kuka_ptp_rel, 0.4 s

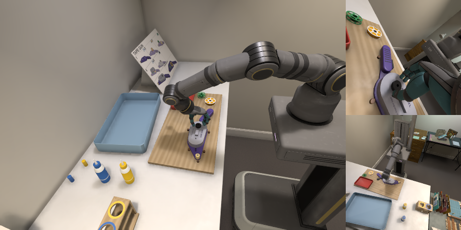R joints -29 64 -31 68 15 89 154, 470 33 68, 0 -1 -100, -91 -42 0, 33, tips 13 17 105, 18 62 105, 4 62 105. Torso joints 576. Base. Camera 372 649 662, 25 -72 -65, -96 -25 -9

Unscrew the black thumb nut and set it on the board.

PTP_REL {A1 4.40, A2 1.68, A3 0.58, A4 -2.27, A5 8.45, A6 2.31, A7 11.68}
GRIP(33.3)
